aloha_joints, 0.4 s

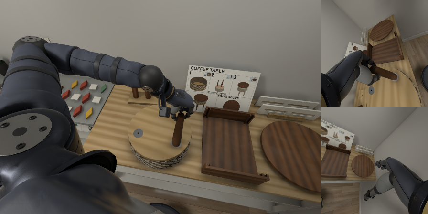R joints 108 72 -67 121 -93 97 -132, 442 -303 1450, 0 0 -100, 100 0 0, 96, tips 15 -12 123, 21 106 124, 4 106 125, -13 107 122, -28 104 102. L joints 77 70 -92 133 59 -49 30, 417 183 1165, -1 1 -100, -75 66 1, 11, tips 16 -29 124, 15 -66 125, 7 -44 67, -9 -40 59, -21 -40 54. Torso joints 937. Base. Head 37 52. Camera 110 46 1642, 49 37 -78, 60 -80 0
[1.344, 1.222, -1.614, 2.320, 1.034, -0.862, 0.519, 0.12, 0.016, -0.029, 0.124, 0.015, -0.066, 0.125, 0.007, -0.044, 0.067, -0.009, -0.040, 0.059, -0.021, -0.040, 0.054, 1.879, 1.250, -1.165, 2.108, -1.618, 1.697, -2.308, 1.00, 0.015, -0.012, 0.123, 0.021, 0.106, 0.124, 0.004, 0.106, 0.125, -0.013, 0.107, 0.122, -0.028, 0.104, 0.102, 0.937, 0.000, 0.000, 0.000, 0.648, 0.901]

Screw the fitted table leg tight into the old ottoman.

[1.423, 1.175, -1.659, 2.102, 1.725, -0.834, -0.543, 0.00, 0.015, -0.037, 0.122, 0.017, -0.057, 0.123, 0.007, -0.044, 0.064, -0.009, -0.041, 0.057, -0.021, -0.041, 0.052, 1.878, 1.250, -1.166, 2.109, -1.619, 1.696, -2.307, 1.00, 0.015, -0.012, 0.123, 0.021, 0.106, 0.124, 0.004, 0.106, 0.125, -0.013, 0.107, 0.122, -0.028, 0.104, 0.102, 0.938, 0.000, 0.000, 0.000, 0.647, 0.901]
